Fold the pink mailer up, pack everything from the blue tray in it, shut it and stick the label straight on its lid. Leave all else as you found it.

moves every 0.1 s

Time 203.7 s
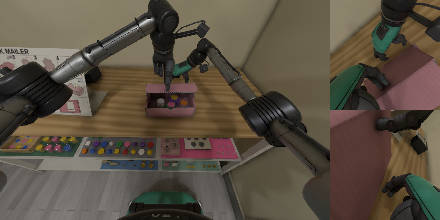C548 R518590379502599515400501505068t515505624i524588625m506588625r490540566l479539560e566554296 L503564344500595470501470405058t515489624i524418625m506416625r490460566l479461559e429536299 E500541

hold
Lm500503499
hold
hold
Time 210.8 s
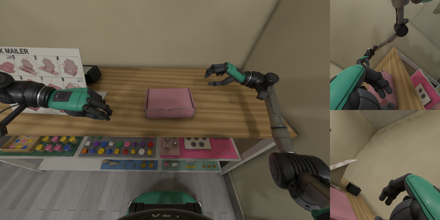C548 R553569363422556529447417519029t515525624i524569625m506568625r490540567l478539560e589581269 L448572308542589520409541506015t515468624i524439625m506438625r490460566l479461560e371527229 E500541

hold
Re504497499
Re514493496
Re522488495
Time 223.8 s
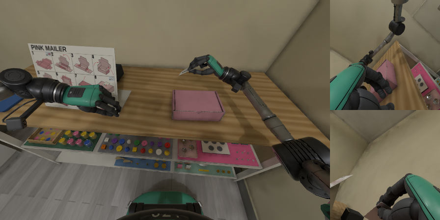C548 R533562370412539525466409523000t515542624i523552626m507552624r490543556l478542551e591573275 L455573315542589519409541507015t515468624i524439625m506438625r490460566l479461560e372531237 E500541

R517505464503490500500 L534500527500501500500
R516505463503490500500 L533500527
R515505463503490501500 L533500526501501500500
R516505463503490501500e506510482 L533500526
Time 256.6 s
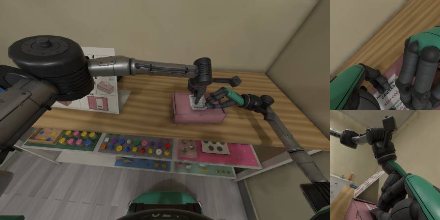C548 R548582336414552498450418528000t515536624i523550625m507548625r490543556l478542551e601582251 L538587349501600502474502403034t515478625i523429626m506429625r490460566l478461560e449524301 E500541

R501498501t500501500i500501500m499500500
R503499500t501499500i500503500m500503500 Lt501500500
R506499499t501492500i500511501m500513500r500499502l500499502
R508499498t502488499i500513500m500516500r500499504l500499503 Li500499500
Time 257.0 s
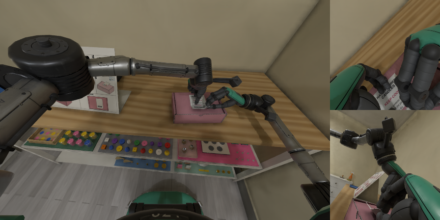C548 R549582336414552498450418528006t513532625i523554625m507552625r490542556l478542551e602582251 L538587349501600502474502403035t515478624i524428625m506429625r490460566l478461560e450524301 E500541

R510499497t502490499i500511501r500497505l501498506 Lt501500500m500498501
R512499497t502492499r500499506l500499503 L499508500
Rt503495500l501498504 Li499500500
Rt503498500r500500504l501499503 Lt496501500
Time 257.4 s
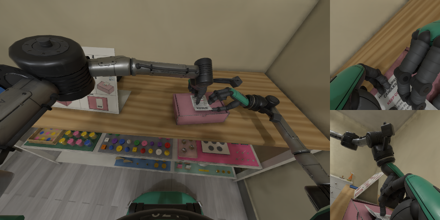C548 R552582335414551498450418528028t515521624i523564626m506565625r490540563l478540556e603581250 L538587349501600502474503403034t518478624i524428625m506429625r490460566l478461560e449524301 E500541

Rt500504501r500500502
R500501501t499507501r500500502l500500502 Lt495501500
Rt499507501
R500499501t499502500i500497500m500498501r500500501l500500501 Lt494501500
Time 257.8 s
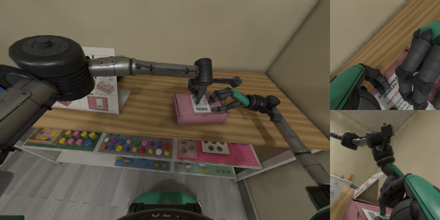C548 R553582334414551498450418528023t515526625i523564626m506565625r490540565l479539559e603581250 L538587349501600502474503403034t518478624i524428625m506429625r490460566l478461560e450524301 E500541

R501496501t500506500m500497501 Li500501500
R501493501501499499500t500505499m500499500 Lt494502500m501497501
R499496501503496496500t501513497i499494498m500495498r500500498l500500498 Lm501497502
R497500501505493492500t500504500i500496500m500495500r500500501l501500500 Lt494502501
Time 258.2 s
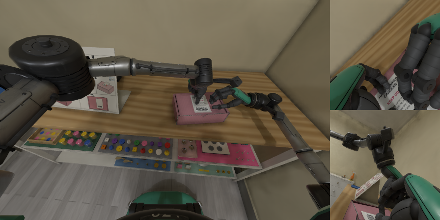C548 R553580334416554497447419525013t515533624i523561625m506562625r490540566l479539559e603580251 L538587349501600502474503403034t516478624i524428625m506429625r490460566l478461560e449524301 E500541

R496502500506492490500t500502500r500500501e504490512
R496503500506492491500t499500502i501498501m500496501r500500501l500500501e504491511 Lt494502500
R495507499504495493500t500502501i500495500m500495500 Lt494502500m500496501
R495510500501498495500t500504501i500494500m500494500
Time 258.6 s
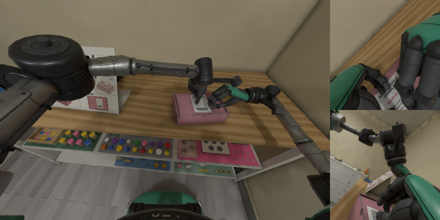C548 R551582333424565493435425513005t515536625i524556626m506556626r490540566l479539560e604577255 L538587349501600502474503403034t515478625i524429625m507429625r490460566l478461560e450524301 E500541

R497510500t500506500i500494500m500494500
R499509501i500497499m500498499 Lt494503500
R499507501t500509497i499495498m500496498r500500499l501500499 Lm500496502
R499505501t501514494i498493497m499493496r500500497l501500498
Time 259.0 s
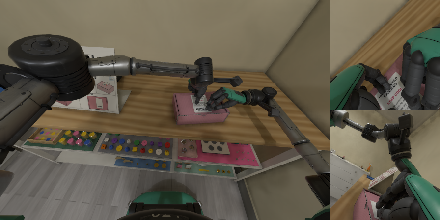C548 R550585333425566493434426512000t515541625i524551625m507551625r490540566l479539559e604578255 L538587349501600502474502403034t515477625i524429625m506429625r490460566l478461560e450524301 E500541

R500504501t502521491i497489496m499489495l501500497 L498507499
Rt501511496i498494498m499494498r500500497 L498505496
Rt500502500i500498500m500498500r500500497l501501497 L500505491t497503500m500496501
Rt500501499m499499499r500500497 L502505485t500502500e502498500
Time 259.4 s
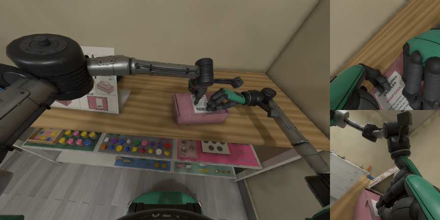C548 R551586333425566493434426512000t516544624i524551626m507550625r490540562l479539556e604578255 L538587347501600503475503403039t510480624i524429625m506424626r490460566l478461560e449524301 E500541

Rt500501499i500498499m499499499l500501498 L505505481t504499500e502496499
Rt500504498i499496498m499498498r500501499 L505505481t505498500m500503500
Rt500503499i499498499m500498499 L501504483t505496500m500501500
R500501501t500503499 L496504486t503492499i500503500m500504499r500500499l501500499
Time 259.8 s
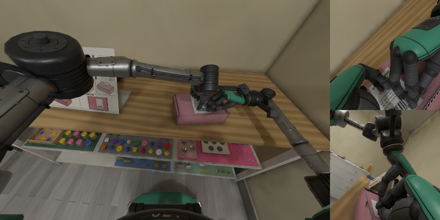C548 R550587333425566493434426512000t515543623i524549625m506550625r490541560l479540554e603578255 L539588340501600503474503403037t514478624i524429625m506423626r490460566l478461560e449523301 E500541

Rt500502499m500499500 L490504493t502489498i499505499m500506498r500500497l501500497
Rl500500501 L487503500t501490498i499506499m500508498
Ri501500500 L489503509t500496499i500502499m500505499r500500497
L495502515t499502500i500499500r500500497l501500497
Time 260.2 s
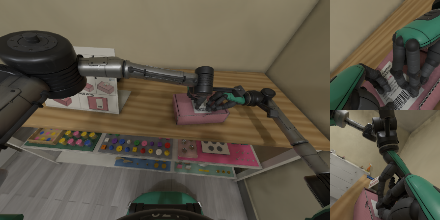C548 R550586333425566493434426512000t515542623i524549625m506550625r490541560l479540555e604578255 L536588340501600502474503403019t516467622i523435624m506430624r490460563l479461557e446523301 E500541

Rt500502499 L498502519t499505501i501496501m500500501
Ri500501500 L499503519t499506501i500496501m500498501r500499497l500499498
L498503519t499504501r500499499
L498504517t499503501i500497501r500499500l500499501
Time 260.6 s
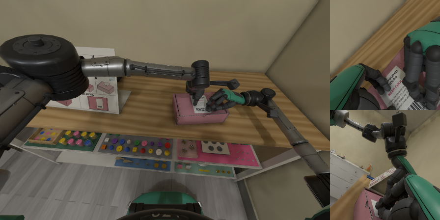C548 R550587333425566493434426512000t515542623i524549625m506550625r490541560l479540555e603578256 L535588347501600502474502403029t516475624i523432625m506430624r490459560l479460554e446524302 E500541

R500500503t500502499 L499504511i500497501m500498501r500500502l500500502e502500500
R500500506m500498499
R500500513 Lr500500502l500501502
R499500519 Lt499498499
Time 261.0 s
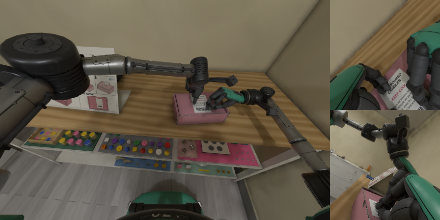C548 R550586336425566493434426512000t515541623i524549625m506550625r490541560l479540555e602578258 L535587349501600502474502403034t516479625i523431625m506429625r490459562l479460556e447523302 E500541

R499501522 Lr500500502
R499501523t499502499 Ll500500501
R499501522500500499500i501502500
R499502522 Lt499499500
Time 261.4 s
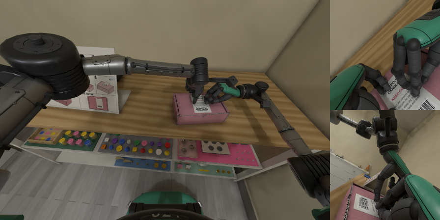C548 R550586345425566493434426512000t515542623i524549625m506550625r490541560l479540555e597575268 L535587349501600502474502403033t516478624i523431625m506430625r490459564l478461558e447523301 E500541

R499502523
R499502523t499505498i500500499m500497499
R500502523t500512495i499497498m499493497l500500499
R500502520t501517492i498494497m499491495r499501498l500501498
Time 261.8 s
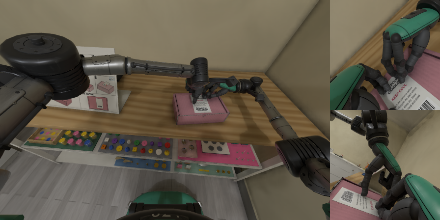C548 R550586355425566493434426512000t515543622i524549625m506549625r490541560l478540555e591570278 L535587350501600502474502403033t516478624i523431625m506429625r490459564l478461558e447523302 E500541

R499502512i498495497r500501497
Rt500507497i500500499m500496498l501501498
Rt499498500i501504501m501500501r500501497l500501498
Ri502504501m500501501r500501499
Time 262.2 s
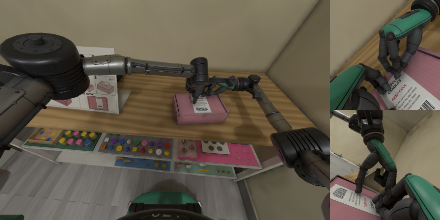C548 R550586357425566493434426512000t515544622i524549625m505549625r490542557l479542552e589568281 L535587350501600502474502403033t516478624i523431625m506429625r490459564l478461558e447523301 E500541

R501499501i502504501m500501500l501500500 L499502502l501500501
R502489501t498496500i503508502m500503500r500499502l501500501 L499492502
R505478500t498493501i502510502m500506500r500499504l501498504 L496480500r500500501
R514471494t498487501i501514501m500512501r500498508l501498506 L488471494t500501500i501498500m500499500
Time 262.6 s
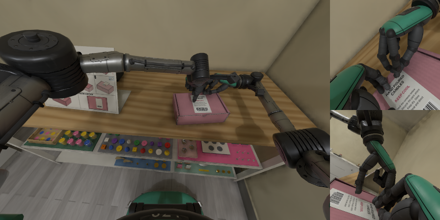C548 R551581357426566493433427513000t514540622i526552626m505552625r490542559l479541553e591568279 L534583349501600502474502403033t515477624i523430625m506428625r490459564l479461559e446522300 E500541

R523470487t500493501i500509500m500507500l500498505e520494489 L479470487t500503500i501497500m500497500r500500501l500500501e476481497
R527472483t501491501i500510499m501509500l500499504e523494486 L474473482t500505500i500495500m500496500r500500501e471481495
R528476480t501497501i499505499m501504500r500500502 L472479479i500497500m500497500e468487494
R528482476t501493501i499507500m500507501 L471487477t500503501i500497500m500497500e468491493
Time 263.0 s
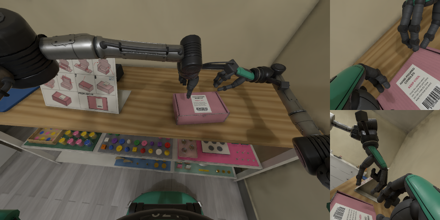C548 R562569350426567493433427512019t514529623i526564626m506563625r490540565l479539559e600565274 L524572343501600503474503403041t515481624i524425625m506425625r491459566l479461559e434515299 E500541

R527486472t501497500i499503499m500503500 L470492475t500503501i500497500e466492491
R526489469t501495500i499505500m500506500 L469493473t500502500m500498500e466492489
R526489468t500498501i499502500m500503500 L469493472t500502500i500497500m500498500
R526490468t500496501i500504500m500505500 L470493473t500502500m500498500
